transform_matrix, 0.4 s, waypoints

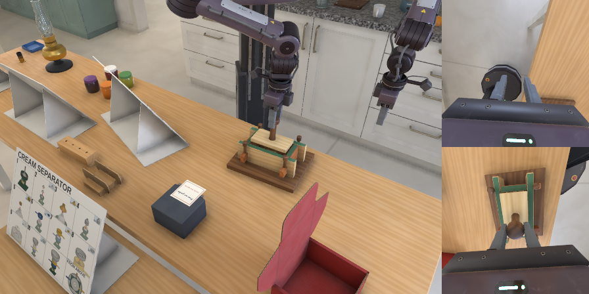R 396 -11 981, 4 -6 -100, -81 58 -7, 33. L 408 342 971, -1 -1 -100, 81 -58 0, 34. Base. Camera 1306 -225 1666, -76 3 -65, 7 100 -4
right matrix: -0.586 -0.809 0.041 0.396 -0.810 0.583 -0.061 -0.011 0.026 -0.069 -0.997 0.981; gripper: 0.033
left matrix: 0.582 0.813 -0.009 0.408 0.813 -0.582 -0.009 0.342 -0.012 -0.002 -1.000 0.971; gripper: 0.034
base: 0.000 0.000 0.000

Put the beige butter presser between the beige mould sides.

right matrix: -0.587 -0.809 0.038 0.396 -0.809 0.585 -0.053 -0.011 0.021 -0.062 -0.998 0.971; gripper: 0.000
left matrix: 0.582 0.813 -0.009 0.408 0.813 -0.582 -0.007 0.341 -0.011 -0.003 -1.000 0.971
